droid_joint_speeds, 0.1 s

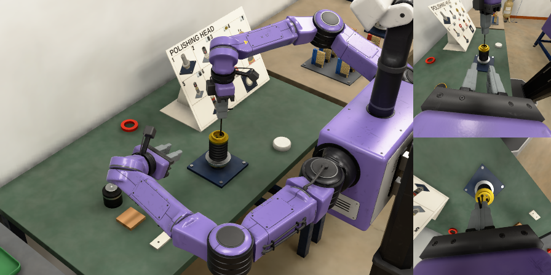R joints 110 6 82 76 76 109 165, 488 59 208, 0 0 -100, -76 65 0, 3. L joints 95 87 84 99 132 86 -118, 471 303 228, 11 -92 -38, -99 -6 -16, 25. Torso joints 717. Base. Camera -302 1155 1215, 47 -61 -63, -79 -62 1

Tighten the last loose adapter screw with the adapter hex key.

[0.04, -0.02, -0.06, -0.06, 0.10, -0.03, -1.38, 1.00, 0.00, -0.01, 0.00, -0.02, 0.00, 0.00, -0.01, 0.73, 0.000, 0.000, 0.000, 0.00]
